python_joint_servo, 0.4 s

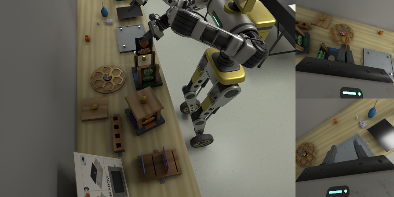R joints 11 42 17 119 -149 92 22, 469 -450 257, 67 -24 -71, -34 -94 0, 54. L joints 113 -15 -113 97 -117 81 120, 442 -119 262, 77 3 -64, 4 -100 -1, 2. Torso joints 473. Base. Camera 543 707 972, -8 -53 -84, -99 16 -1
right.servo_j([0.197, 0.739, 0.289, 2.073, -2.607, 1.604, 0.390])
right.gripper.move(0.054)
left.servo_j([1.973, -0.261, -1.968, 1.685, -2.049, 1.416, 2.101])
left.gripper.move(0.002)
torso.move(0.473)
base.move(0.000, 0.000, 0.000)

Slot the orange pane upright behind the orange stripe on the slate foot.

right.servo_j([0.194, 0.737, 0.289, 2.073, -2.609, 1.601, 0.390])
left.servo_j([1.827, -0.271, -2.002, 1.659, -2.176, 1.451, 2.126])
left.gripper.move(0.000)
torso.move(0.474)
